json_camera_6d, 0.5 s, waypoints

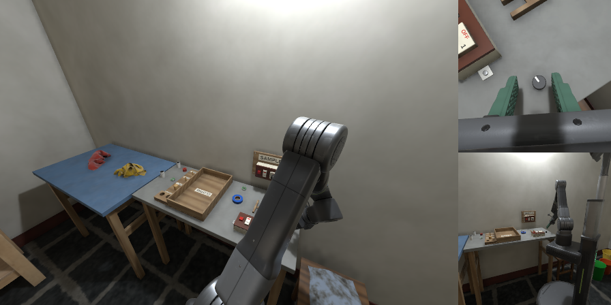R 285 327 757, -33 51 80, 81 -27 51, 43. Base. Camera 720, 0 -88 -47
{"arm": {"position": [0.285, 0.327, 0.757], "rotation": [-0.476, -0.819, 0.321, 0.815, -0.273, 0.512], "gripper": 0.043}, "base": [0.000, 0.000, 0.000]}

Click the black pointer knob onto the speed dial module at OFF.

{"arm": {"position": [0.284, 0.370, 0.793], "rotation": [-0.481, -0.817, 0.318, 0.810, -0.275, 0.519], "gripper": 0.043}, "base": [0.000, 0.000, 0.000]}
